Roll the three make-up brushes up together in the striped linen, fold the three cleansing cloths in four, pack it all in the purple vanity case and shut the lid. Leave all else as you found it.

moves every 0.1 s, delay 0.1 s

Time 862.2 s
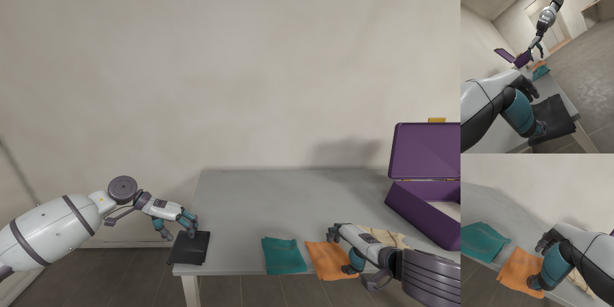C524 R594628341500595531499469595065t521515653i530601655m506601654e678558224 L459628358530595501405530498064t522484653i530399654m506399655e359592267 E500524

R500498485511500500500 L486497500500500490500
R500499486510500500500 L487499500500500490500
R500499487510499500500t500502500i500499500m500498500 L488500500500501489500t500499500i500502500m500501500
R500501487511499500500t500504500i500498500m500499500 L489501500500501489500
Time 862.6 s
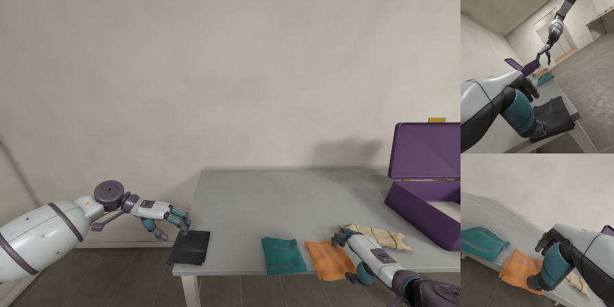C524 R594626335500589546499454589065t521515653i530601655m506601654e679549220 L453626357545589501411545498064t522484653i530399654m506399655e357594261 E500524

R500502488511500500500t500501500i500499500m500499500 L490501500500500489500
R500504488511500500500 L490503500500500490500m500501500
R501505488511500500500 L490504500499500490500
R501506489511500500500 L490505500499500489500
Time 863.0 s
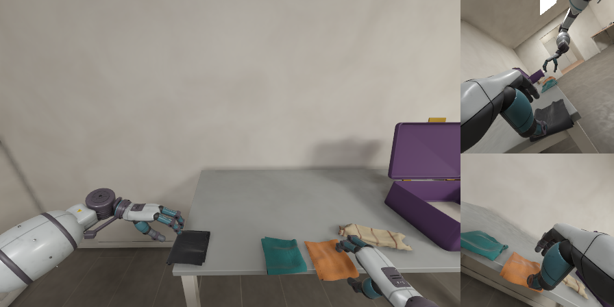C524 R594627330499580560498440580062t521517653i530599655m506600654e679545219 L449626357558581501419558499062t522483653i530401654m506400655e358598257 E500524

R501506490511500500500 L491506500500500489500
R500508492511500500500 L492507501500500489500
R500509494511500500500 L494508500500500490500
R500513496509501500500 L496510500500500490500
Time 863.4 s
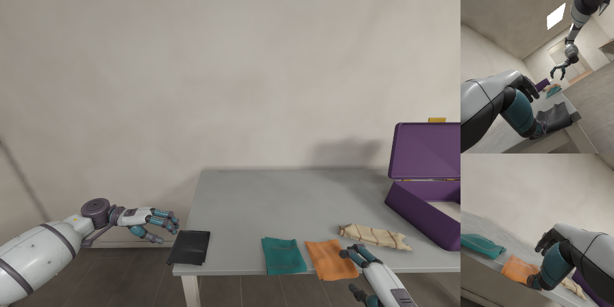C524 R594629327499569572499428569062t521517653i530599655m506600654e679549218 L446628357571570501430571499062t522483653i530401654m506401655e360604255 E500524

R501517499508501500500 L498514500500500491500
R500526502507500500500 L502522501500500493500
R500532506506500500500 L505530500500501494500
R500529510505500500500 L509529500500501495500
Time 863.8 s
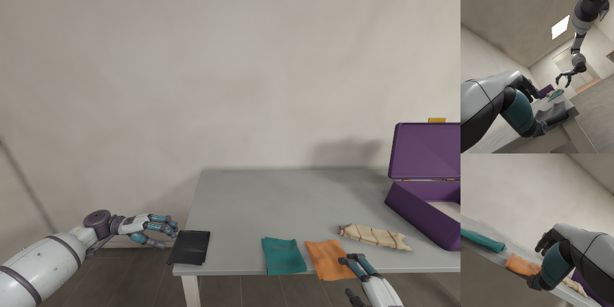C524 R594637327499560580499420560062t521517653i530599655m506600654e678561218 L446635357579561502439579499062t522483653i530401654m506401655e364611254 E500524

R501519515503500500500 L513522500500500496500
R500509519 L517513500
R500503521 L520505500
R500500519 L518500500
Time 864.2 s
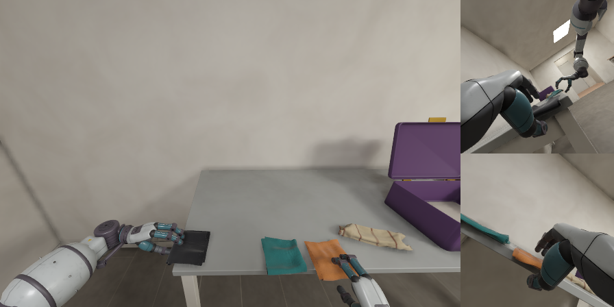C524 R594644334499557582499418557062t521517653i530599655m506600654e675574218 L452643357582557501443582499062t522483653i530401654m506401655e369617254 E500524

R500498514 L513498500
R500499507 L506499500
R500499502 L502499500
hold
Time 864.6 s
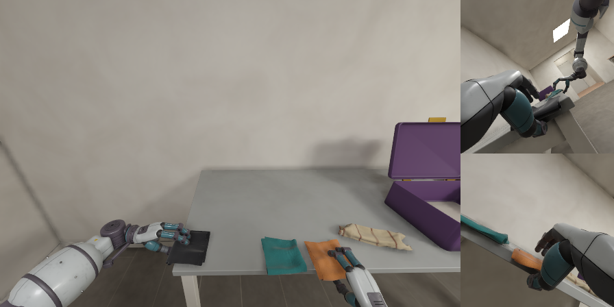C524 R594644339499558582499418558062t521517653i530599655m506600654e674577220 L457643357582558501442582499062t522483653i530401654m506401655e371618255 E500524

hold
R500498500 L500499500
R500496500 L500497500
R500493500 L500494500
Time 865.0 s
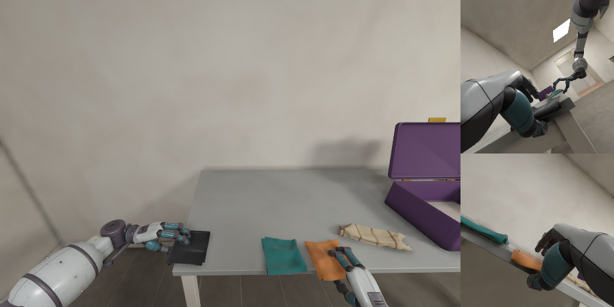C524 R594643339499557582499418557062t521517653i530599655m506600654e675577220 L457643357582558501442582499062t522483653i530401654m506401655e371618255 E500524

R500491500t500501500i500499500m500499500 L501492500
R500489500t500503500i500498500 L501490500t500499500i500501500m500501500
R500488501t500501500i500499500m500499500 L501490500t500498500i500502500m500502500
R500488501t500502500i500498500m500499500 L501490500t500497500m500501500
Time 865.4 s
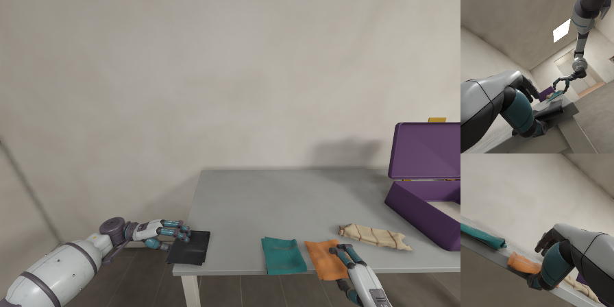C524 R594639339499558582499418558060t522518653i530598655m506599654e675574220 L457639358582558501442582499061t522483653i530401654m506401655e370617255 E500524

R500490501t500507500i500495500m500497500 L501491500t500493500i500505500m500502500
R500493500t499500500i500499500m500499500 L501493500t500499500i500501500m500501500
R500495500t500505500i500496500m500498500 L502496500t500494500i500504500m500503500
R500496500t499500500i500498500 L501498500t500495500i500503500m500503500
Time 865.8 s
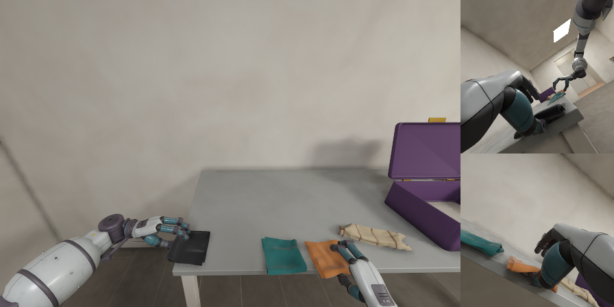C524 R594635339499558582499418558055t521521653i530596655m506597654e676571220 L458636358582558501442582499056t522480653i530405655m506403655e369616255 E500524

Rt500503500i500497500m500495500 L501498500
R500499500t501508499i500494499m500496499 L501498500t500494500i500503500m500503500
Rt500501500i500499500m500499500 Lt500493499i500503499
Rt500501500i500499500m500498500 Lt500493499i500504499m500503499
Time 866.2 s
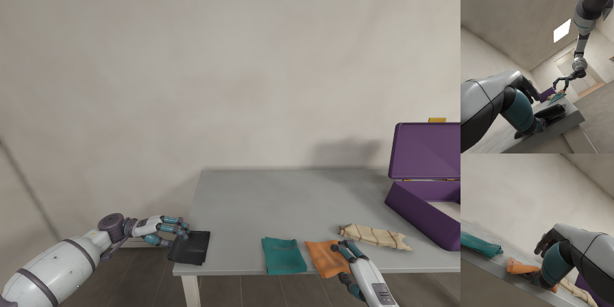C524 R594635339499558582499418557045t522526653i530590654m506593654e676570220 L458635358582558501442582499047t522476653i530409654m506407654e369616255 E500524

Rt500501500i500498500m500496500 Lt500493499i500505499m500504499
Rt500502500i500497500 Lt500501501i500501501m500503500
Rt500506500i500496500m500499500 Lt500498500m500501500
Rt499500500i500500501m500500501 Lt501489498i500506499m500504499
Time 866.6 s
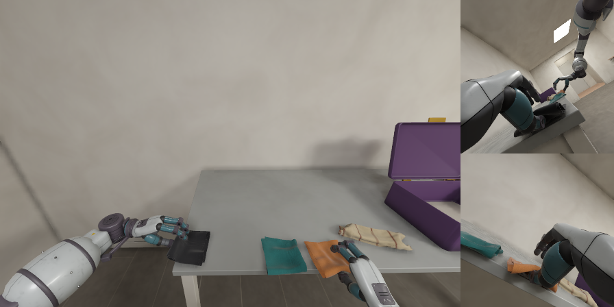C524 R594635339499557582499418557041t522527653i530588654m506589654e676570220 L458635358582558501442582499039t522471653i530412654m506411654e369616255 E500524

R500500501t500503500i500498500m500499500 Lt500501500i500501500m500499500
Rt500501500m500499500 Lt499503501i500500501m500500501
R500500500t500503500i500496500m500496500 Lt499504501i500500501m500502501
R500501499i500497500m500499500 L500501500t500498500i500504500
